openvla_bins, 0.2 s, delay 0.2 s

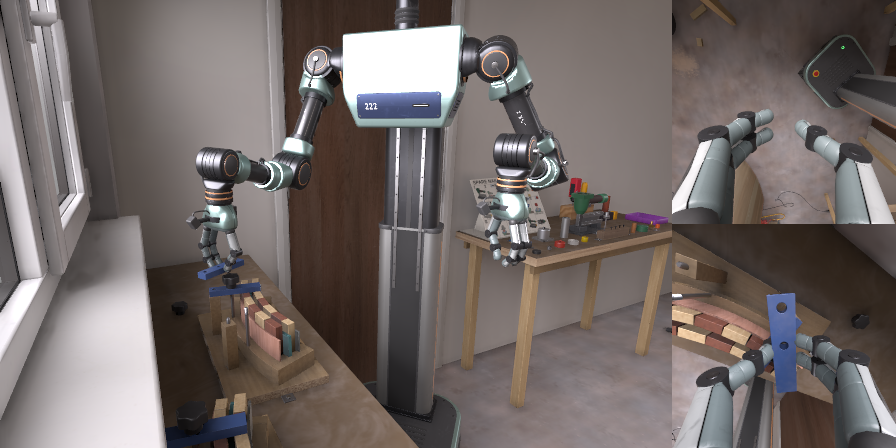R -266 94 974, -4 96 28, -84 -19 51, 20, tips 0 -19 144, 12 19 146, -12 19 146. L 375 73 932, 0 97 25, -33 -24 91, 23, tips 0 21 145, 12 -19 146, -12 -19 146. Base. Camera 1320, -1 -97 -25

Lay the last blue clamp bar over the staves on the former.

151 144 98 128 155 135 12 128 128 128 128 128 128 128 128 128 128 128 128 128 128 128 49 128 128 128 128 128 128 128 128 128 128 128 128
